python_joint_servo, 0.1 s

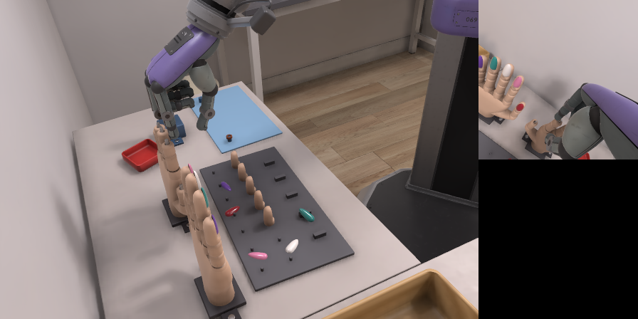R joints 23 96 191 -9 -59 16, 766 -314 999, 1 0 -100, 81 -59 1, 10, tips 15 27 122, 15 68 123, 6 36 86, -8 31 78, -18 32 70. Torso joints 630. Base. Camera 1126 35 1312, -64 -47 -61, -52 85 -11
arm.servo_j([0.401, 1.674, 0.191, -0.156, -1.038, 0.271])
arm.gripper.move(0.010)
arm.move_thumb(0.015, 0.027, 0.122)
arm.move_index(0.015, 0.068, 0.123)
arm.move_middle(0.006, 0.036, 0.086)
arm.move_ring(-0.008, 0.031, 0.078)
arm.move_little(-0.018, 0.032, 0.070)
torso.move(0.630)
base.move(0.000, 0.000, 0.000)

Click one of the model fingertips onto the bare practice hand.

arm.servo_j([0.331, 1.644, 0.165, -0.273, -1.051, 0.365])
arm.move_thumb(0.015, 0.026, 0.122)
arm.move_index(0.015, 0.069, 0.123)
arm.move_ring(-0.008, 0.031, 0.077)
arm.move_little(-0.018, 0.033, 0.071)
